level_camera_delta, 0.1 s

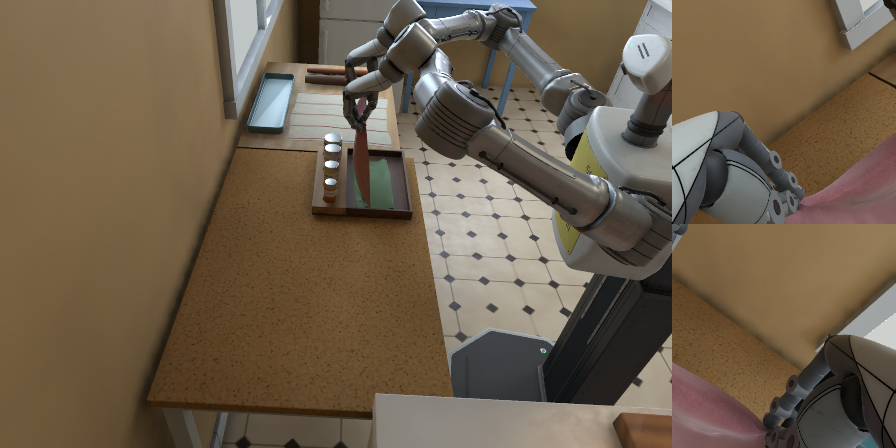R 91 587 1261, 0 100 0, -100 0 3, 0, tips 16 37 133, 25 50 134, 7 50 135, -11 51 131. L 85 587 1084, 1 100 -1, 100 -1 -3, 0, tips 18 -49 132, 26 -54 136, 4 -48 134, -11 -50 131. Base. Camera 871, 3 65 76, 100 -5 0

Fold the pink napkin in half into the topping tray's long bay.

R500499529500500500500t503526489i495484493m499493496 L500499529501500501500t502479489i494520491m502506496r500499500 B500500500
